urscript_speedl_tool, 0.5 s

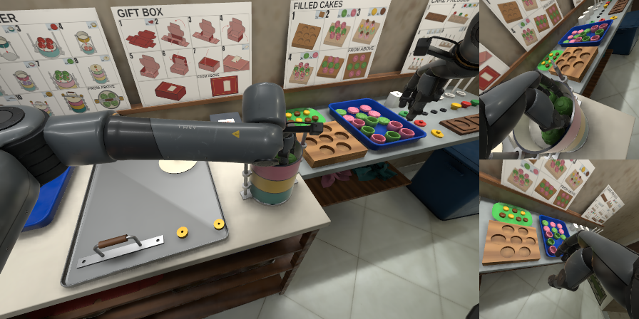R 411 250 442, 1 100 0, 40 0 92, 42, tips 17 18 124, 26 76 125, 6 76 125, -13 40 67. L 123 367 395, 18 98 -8, -31 -2 -95, 23, tips 17 -19 123, 26 -74 125, 6 -44 68, -13 -41 61. Base. Head -7 43. Camera 511, 0 69 73, 100 0 0

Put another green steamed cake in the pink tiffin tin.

speedl(in_tool([0.000, 0.000, 0.000, 0.00, 0.00, 0.00]), a=5) # right
rq_move(144) # right
set_thumb([0.000, 0.000, 0.000]) # right
set_index([0.000, 0.000, 0.000]) # right
set_middle([0.000, 0.000, 0.000]) # right
set_ring([0.000, 0.000, 0.000]) # right
speedl(in_tool([-0.003, 0.000, 0.011, 0.00, 0.00, 0.00]), a=5) # left
rq_move(232) # left
set_thumb([0.000, 0.000, 0.000]) # left
set_index([0.000, 0.000, 0.000]) # left
set_middle([0.000, 0.000, 0.000]) # left
set_ring([0.000, 0.000, 0.000]) # left
set_base([0.000, 0.000, 0.000])
set_head([0.00, 0.00])
